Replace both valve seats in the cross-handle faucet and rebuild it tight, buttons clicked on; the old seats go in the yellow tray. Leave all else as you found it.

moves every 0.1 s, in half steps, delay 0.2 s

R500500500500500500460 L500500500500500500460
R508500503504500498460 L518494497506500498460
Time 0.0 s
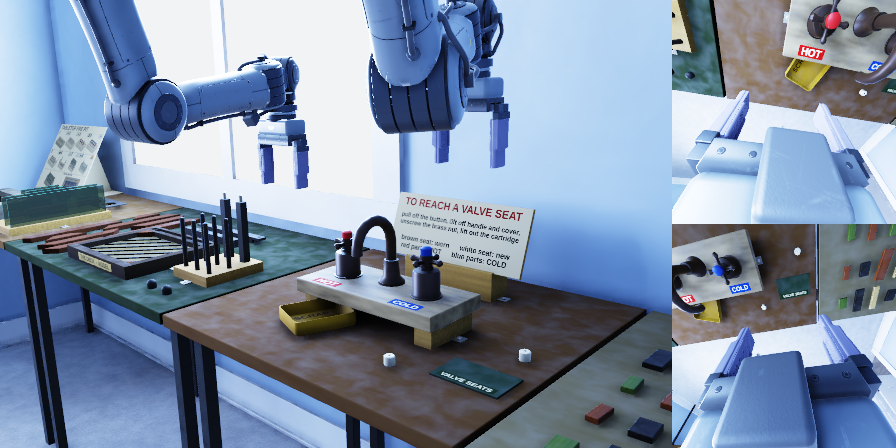C513 R550538505500600500570500429094e520504423 L471556575500600500570500429094e427512497

R518498507511500495460 L545488489512500493460
R533494510517500493500 L568480482517500489500
R540492513520500491500 L583476480516500487460
R548490516521500489460 L592474476512500488473
R557490517519500490469 L593472474507500491500
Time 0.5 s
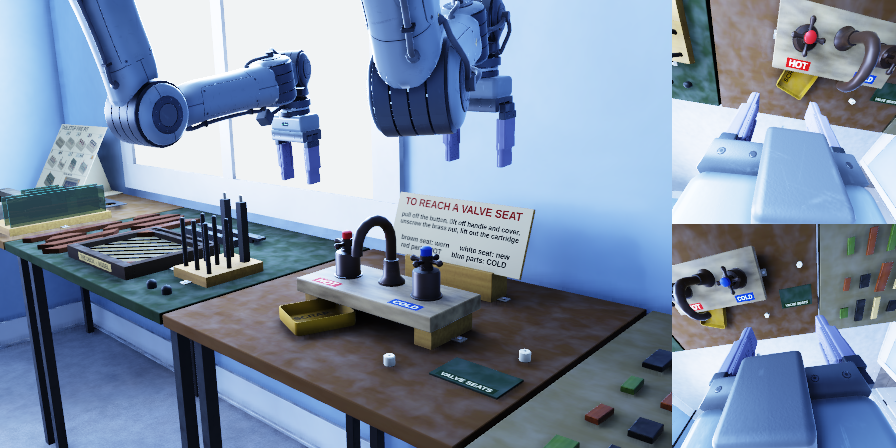C513 R557537508505599511570505429071e520505421 L484552572507599511570502429054e429513493

R565490516512500493500 L590472473
R570488516501500497500 L590472473500502496500
R565490514490502502500 L591472474500502494500
R552492510483502507500 L592474472
R542492506482500508500 L592474470497500497500
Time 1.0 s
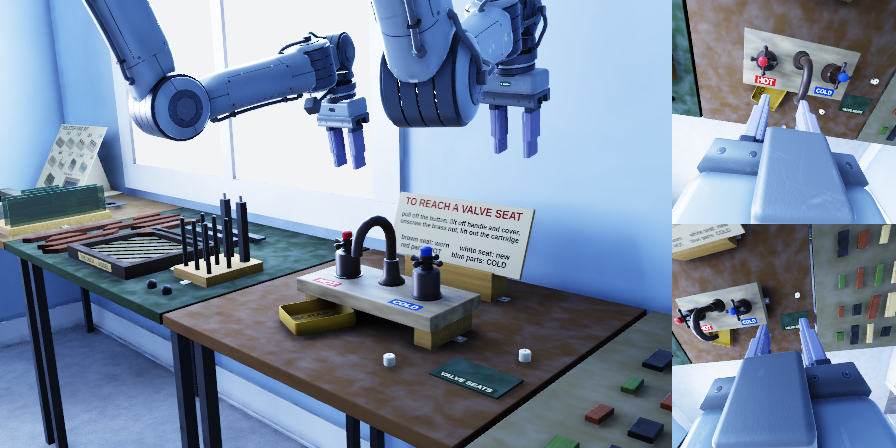C513 R574534512509598517570506429040e526501425 L509544564513598514570500429040e439509496

R536492504482500510500 L590472471
R532494504484500509500 L588472471496500500500
R530494505488500507500 L586474472
R521496504493500505500 L580476473492502506500
R509498501496500502500 L565480475487502514500
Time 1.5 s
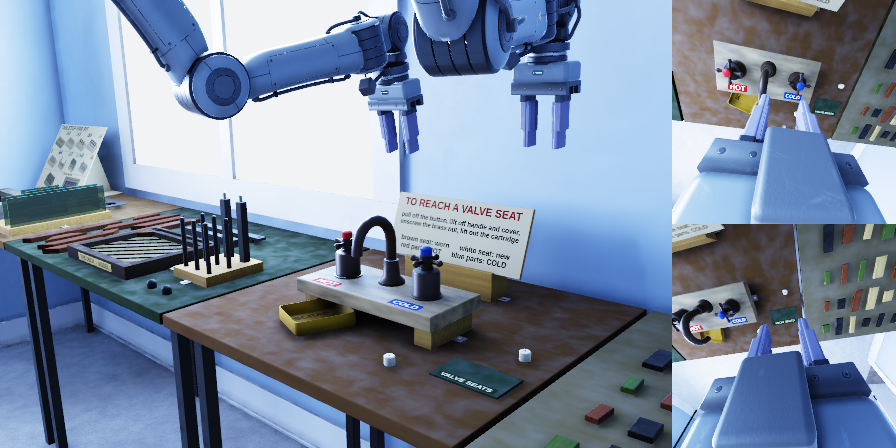C513 R584533513501600501570501429040e536488436 L534537556514598511570498429040e455501499

L552482480486500519500
L542486482488500518500
L529490488491500510500
L511496495497500503500
hold
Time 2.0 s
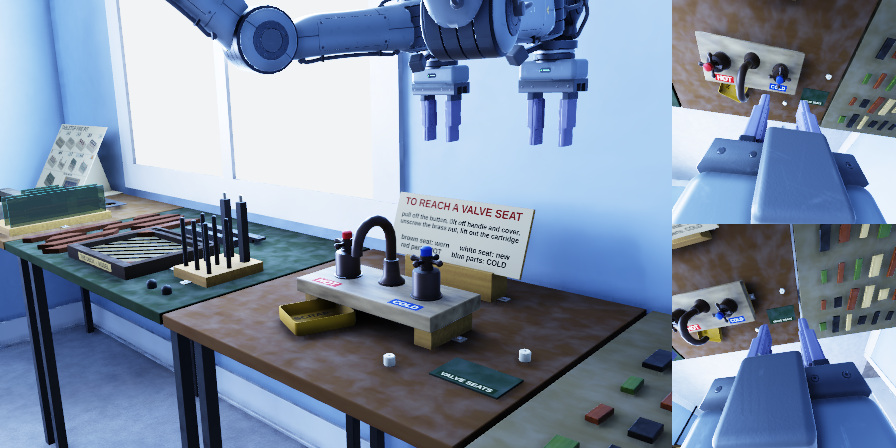C513 R585532513500600500570500429040e537486437 L548533551501600500570500428040e470487503

hold
hold
L500500500 B499504500
B498513500
B496526500
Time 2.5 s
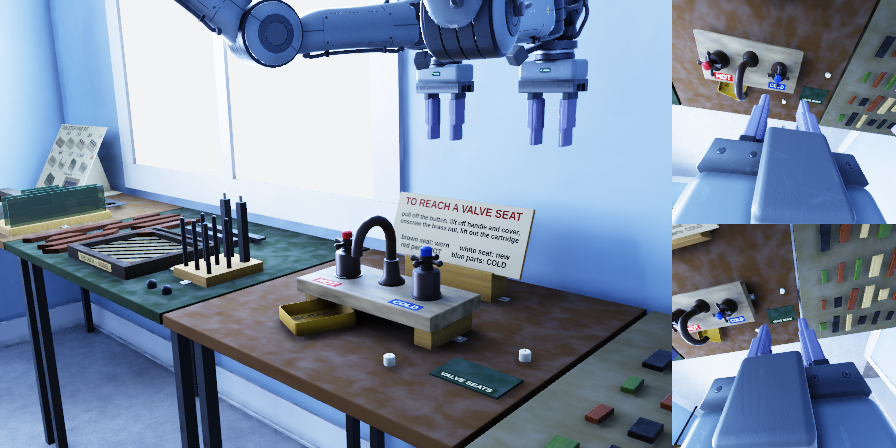C513 R585532513500600500570500429040e537486437 L548532551500600500570500428040e472485503

B495539500
B493549501
B492556501
B491560500
B491561500
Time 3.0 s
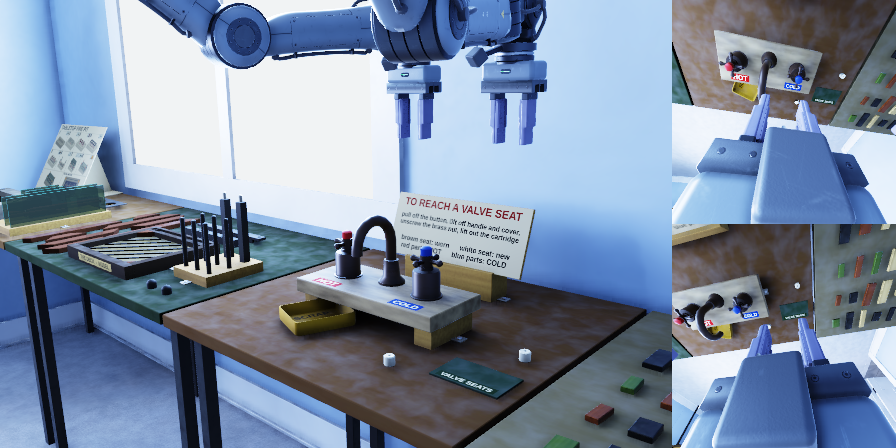C513 R567532527500600500570500429040e519486451 L530532564500600500570500429040e454485517

B491559501
B492554501
B493546500
B495537500
B497525500
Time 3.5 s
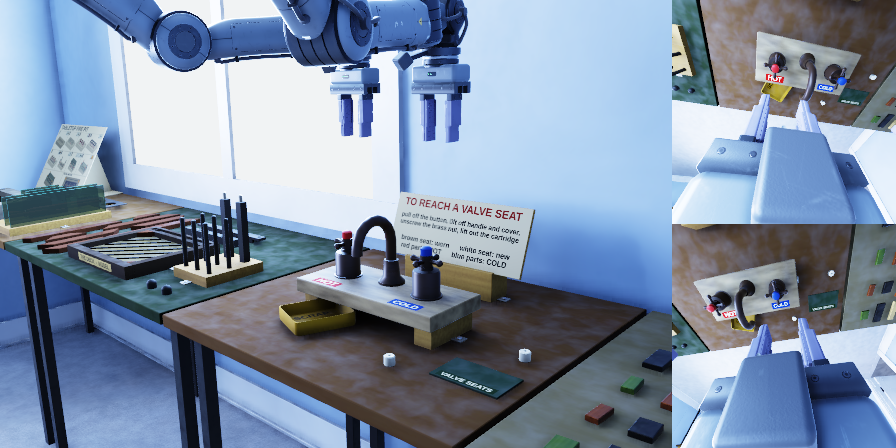C513 R541532546500600500570500429040e493486470 L504532583500600500570500429040e429485536

B498512500
hold
hold
hold
hold
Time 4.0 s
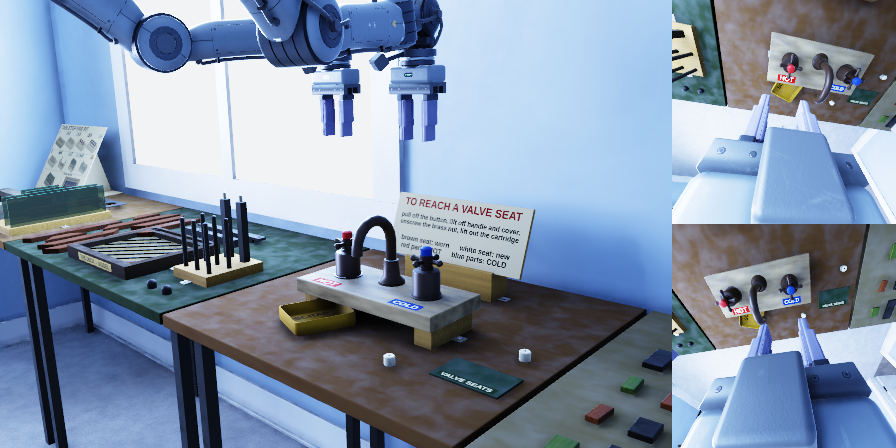C513 R536532550500600500570500429040e488486474 L499532587500600500570500429040e423485540

hold
R500502500 L500502500
R500508500e500508500 L500508500e500508500
R500518500e500520500 L500518500e500520500
R500530500e500532500 L499530498e500532500
R500540500e500540500 L500540500e500540500
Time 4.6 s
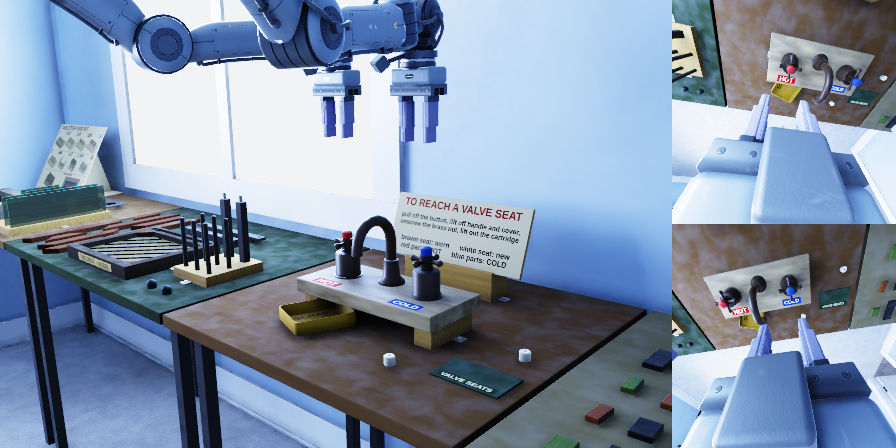C513 R536535550500600500570500429040e488488474 L499535587500600500570500429040e424487540

R500548500e500544500 L500548500e500544500
R500554500e500544500 L500554500e499544498
R500548500e500542500 L500548500e499542498
R500540500e500542500 L500542500e500540500
R500538500e500542500 L500538500e500540500
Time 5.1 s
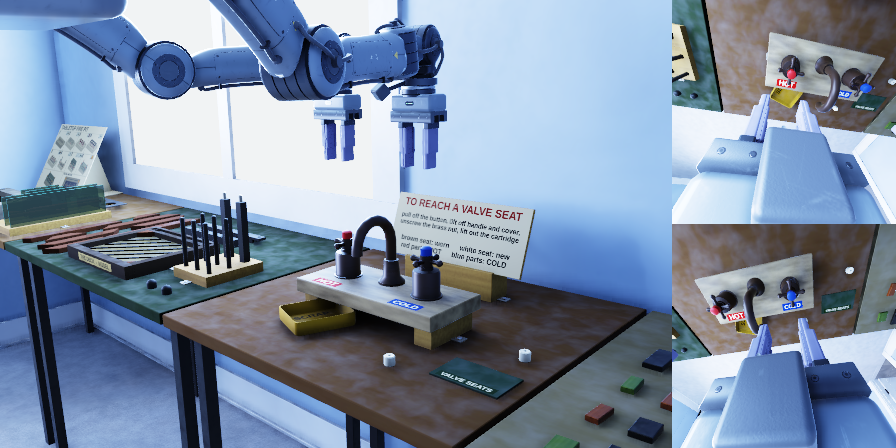C513 R536548550500600500570500429040e488500474 L499548587500600500570500429040e423499539

R500540500e500542500 L500540500e500540500
R500542500e500540500 L500542500e500542500
R500542500e500540500 L500542500e500542500
R500538500e500540500 L500538500e500540500
R500538500e500540500 L500538500e500540500
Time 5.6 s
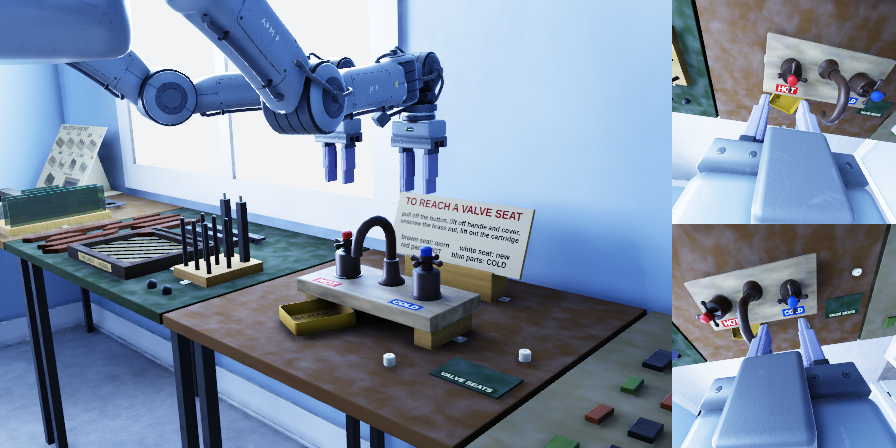C513 R536558550500600500570500429040e488509474 L499558587500600500570500429040e424508539

R500540500e500540500 L501540502e500540500
R500540500e500540500 L500540500e500540500
R500540500e500540500 L500538500e500540500
R500538500e500540500 L500538500e500540500
R500540500e500540500 L500540500e500540500
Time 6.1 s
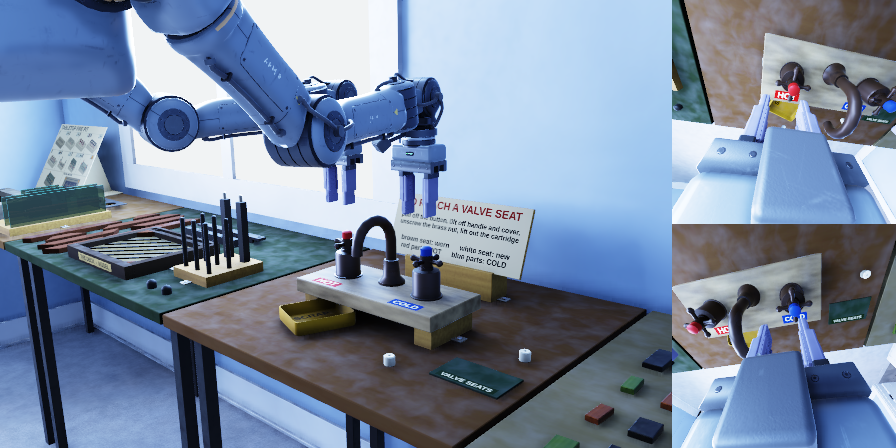C513 R536570550500600500570500429040e488522474 L499570587500600500570500429040e424521539

R500536500e500540500 L500536500e500540500
R500526500e501538502 L500526500e499540503
R500514500e501524502 L500514500e501524502
Re500508500 Le500506500
hold
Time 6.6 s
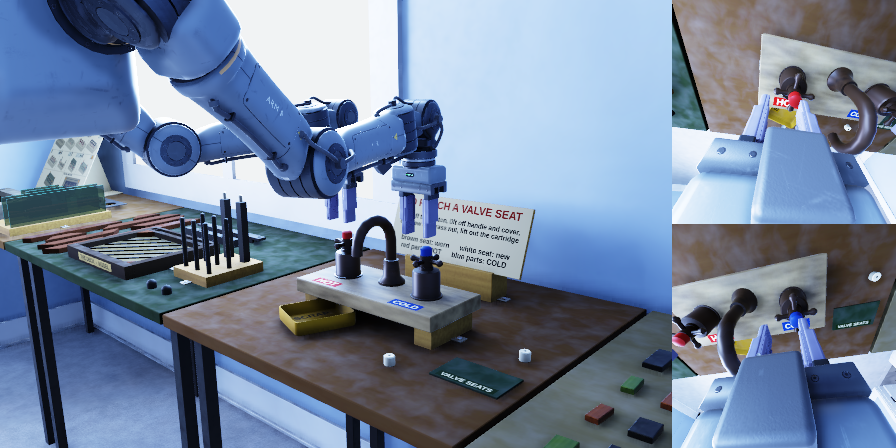C513 R536578550500600500570500429040e488532474 L499578587500600500570500429040e424531540

hold
hold
hold
R509510490502500499494 L509512490502500499494
R516522480 L516522482501500497500
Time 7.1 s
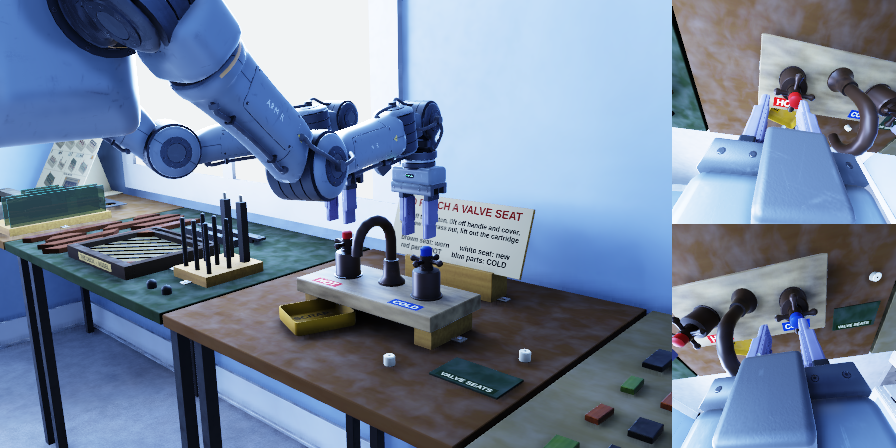C513 R536578550500600500570500429040e488532474 L499578587500600500570500429040e423531540

R515528479 L513528479
R510526487 L508526488498500501500
R506522493 L505522496
R503518497498500501500 L504516498
R501510497 L502510499
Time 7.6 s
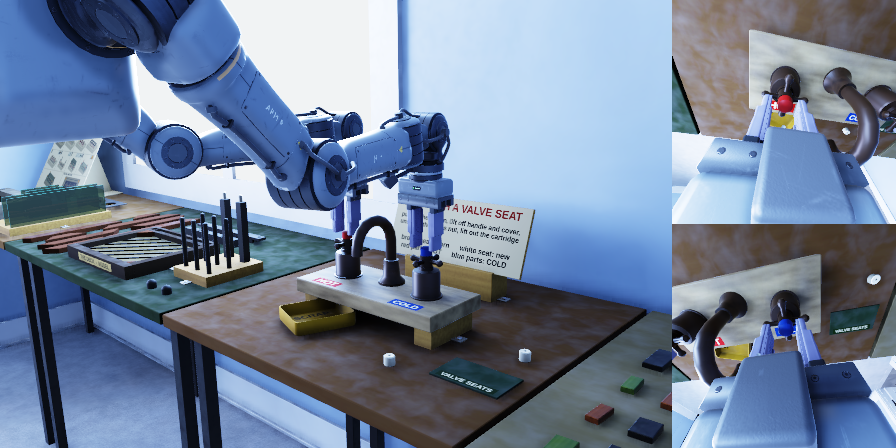C513 R539584546500600501570500429034e488534471 L502584584500600500570500429034e425531537

L500504500
hold
R500500500500500500476 L500500500501500502476
L500500500
hold
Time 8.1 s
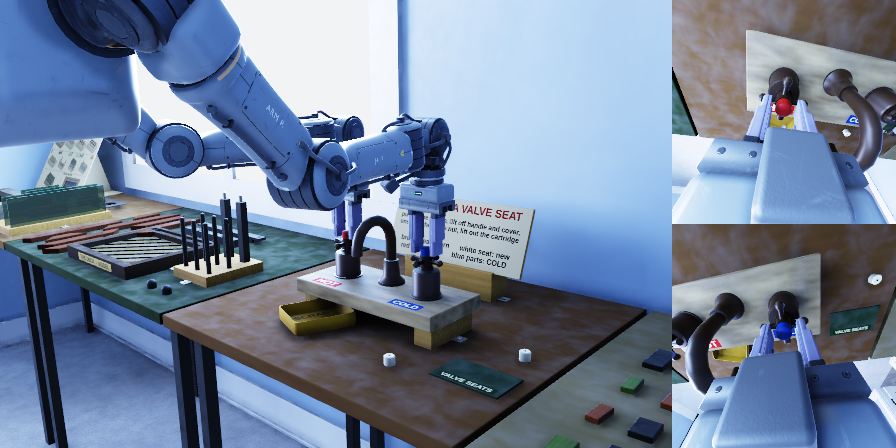C513 R539585546500600500570500429034e488534471 L502586583500600500570500429034e425530537

hold
hold
hold
hold
hold
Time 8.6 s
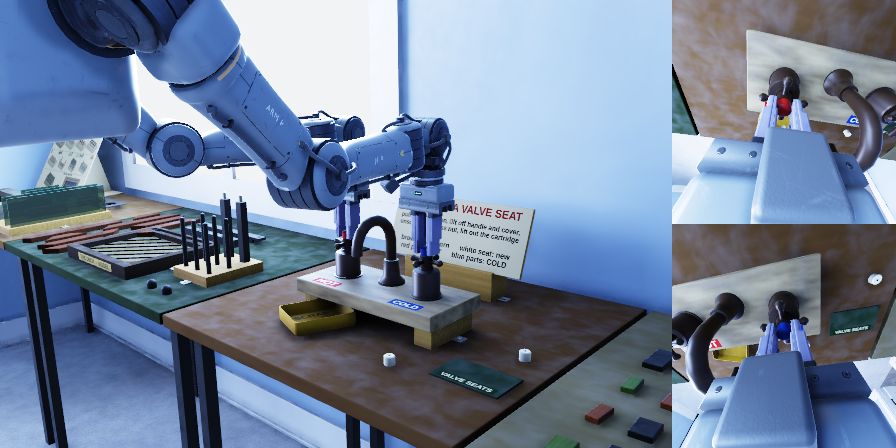C513 R539585546500600500570500429021e488534471 L502586583500600500570500429021e426530537

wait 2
R501494502 L501492502
R503486501 L501484502
R503476503 L503476503
R504468505 L504466505
R501474502 L502468504
R499480498 L499478498
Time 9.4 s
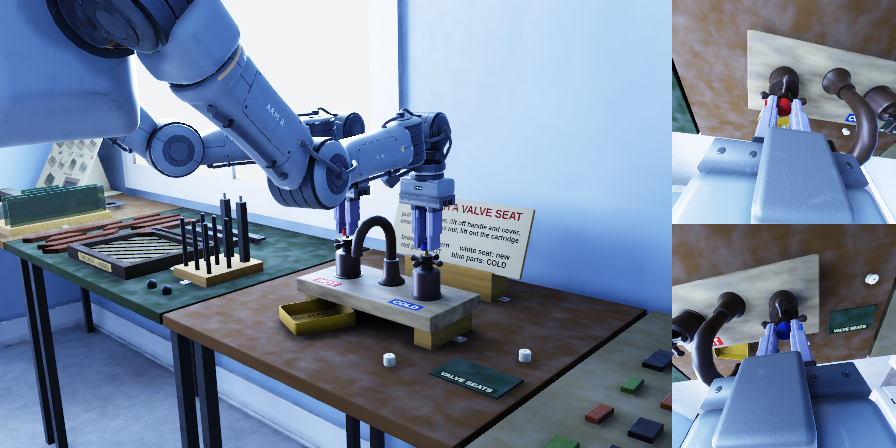C513 R540581546500600500570500429021e489533472 L503581584500600500570500429021e426530538

R499488498 L499488498
hold
hold
L500500500
R497502499502500499500 L499500498499500498500
R488506492507500495500 L493504488504500494500
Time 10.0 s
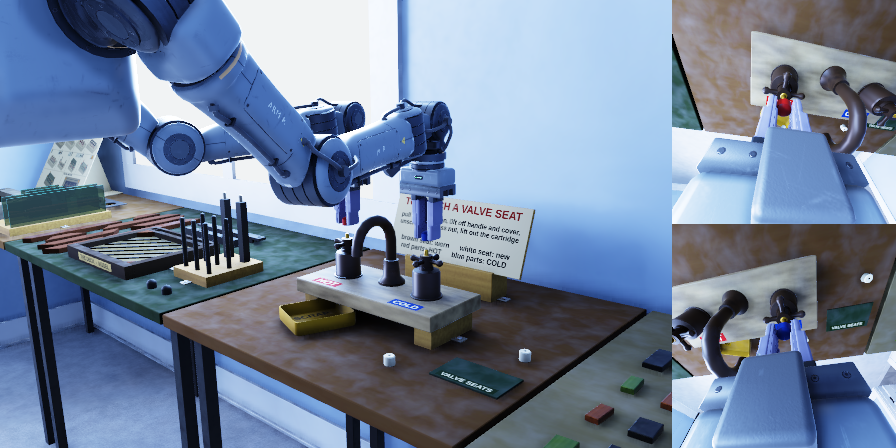C513 R539578546500600500570500429021e489533472 L502578584500600500570500429021e426529538

R474512485512500493500 L484512472507500491500
R457520475512500493500 L474522454504500490500
R451524471507500495500 L470526450501500493500
R456530473498500501500 L473532457499500503500
R467536479490500507500 L480540467495500509500
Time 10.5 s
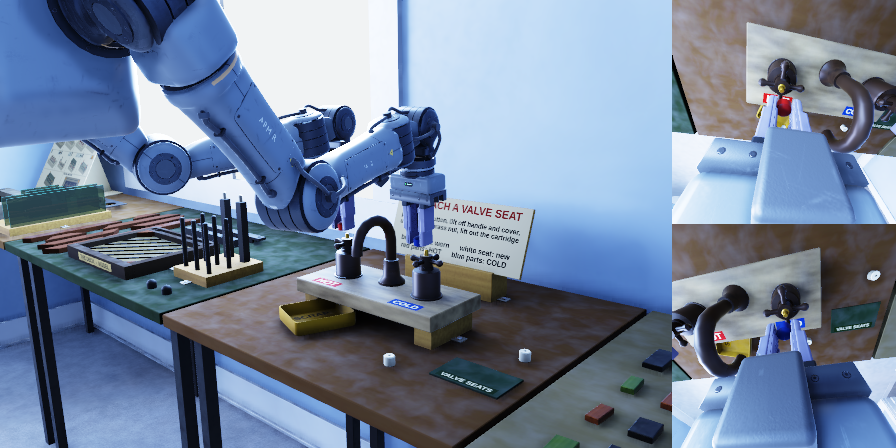C513 R533581542505600508570502429021e482545462 L498581577507600503570498429021e416542532

R481550486490500507500 L487552479495500509500
R485564491492500506500 L490564487496500506500
R488566492 L493566488498500505500
R493558494498500501500 L495556493
R497548497 L499544498
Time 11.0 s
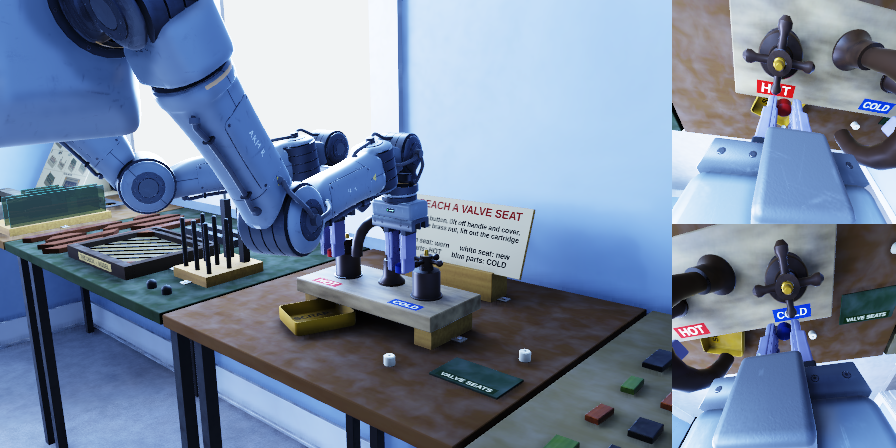C513 R525595538500600500570500429021e478547460 L494595570501600500570500429021e414544528

R497538499 L499536498
R498526501 L499526498
R500516500 L500518500
R500508500 L500510500
hold
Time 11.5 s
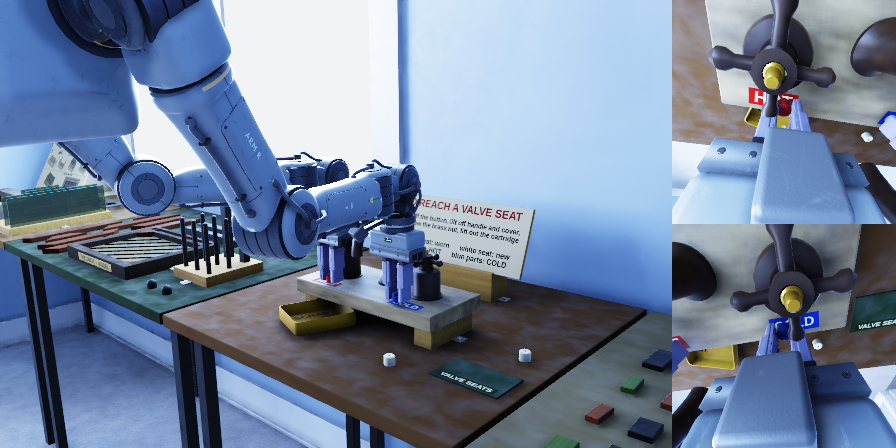C513 R525606537501600500570500429021e477548460 L493606569500600500570500429021e415545527

hold
R500502500500500500513 L500502500500500500513
hold
hold
hold
hold
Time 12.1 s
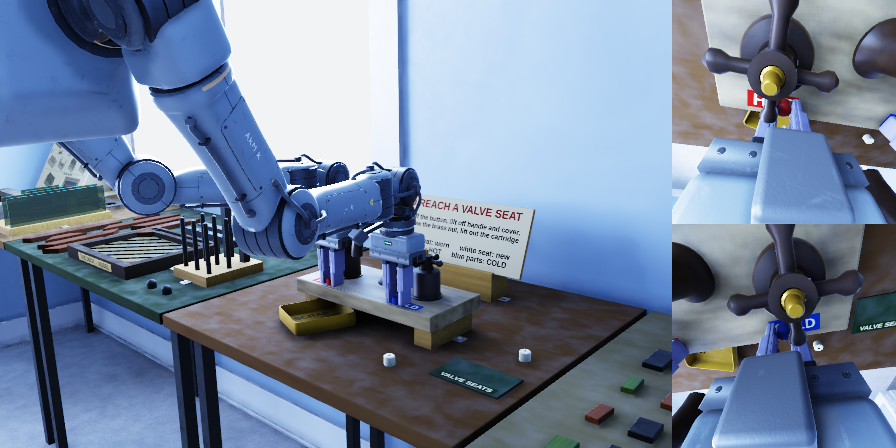C513 R525606537501600500570500429022e477548460 L493607569500600500570500429033e415545527

hold
R502490499500494500500 L498490501500506500500
R503474497500482500500 L497474503500516500500
R509460496500472500534 L495460509500526500534
R517454495504468498500 L494452516501534497500
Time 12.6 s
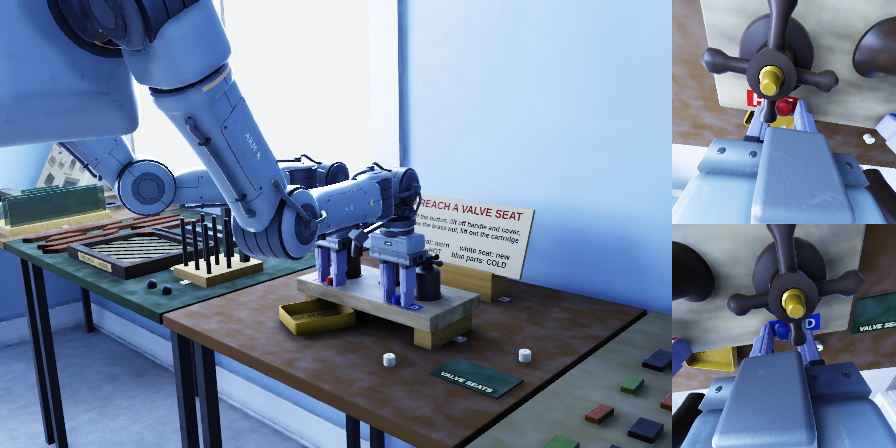C513 R525605537500600500573500431034e478548459 L493605569500600500568500426034e414545527

R524452496505466496500 L495450524502536495500
R528454499507464495500 L501452528504536494500
R530452509508464492500 L508452529506536493500
R529454516508464492500 L517452530508536492500
R526462521502466495500 L521460528506534498500
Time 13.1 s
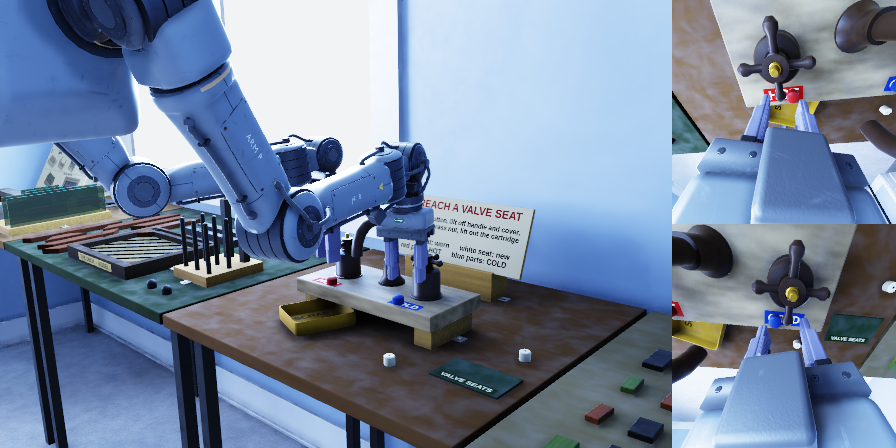C513 R530594536503600504589500455051e479548458 L492593574504600502544500410045e411546530

R524470527496466500500 L526468526500534504500
R523482529491468504500 L530482524497532508500
R520500526489472505500 L528502521496528510500
R513526521491478504500 L521528513497522508500
R508550514495484504500 L514552507497516503500
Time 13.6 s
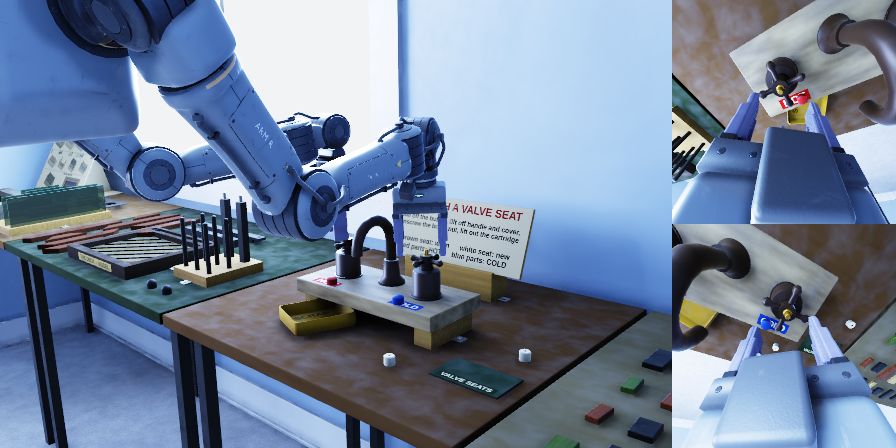C513 R537584543502600504599498489068e487539467 L499584582504600502509502400068e420536536

R503562507497490503500 L508564503499508503500
R502562504 L504562500
R503552503 L503552501
R500540500 L500540500
R500524500 L500526500
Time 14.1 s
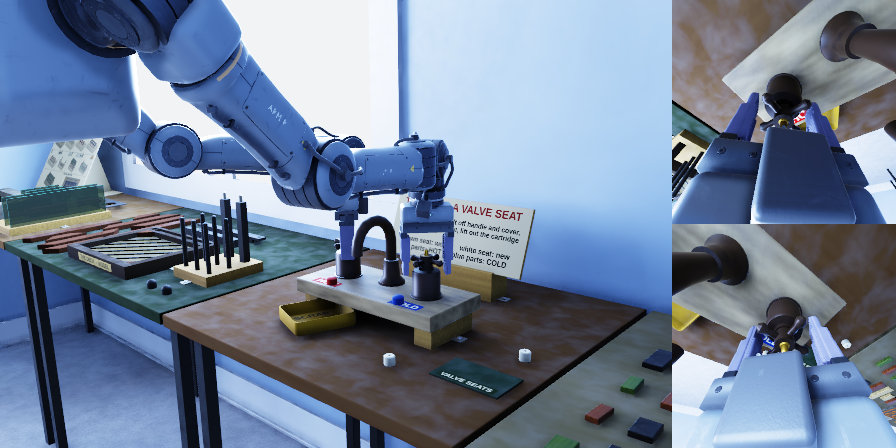C513 R539598546499600500600501499068e491533471 L502598583500600500499500400068e425530539

R501510502
hold
hold
R499500498500500500475 L500502500500500500475
hold
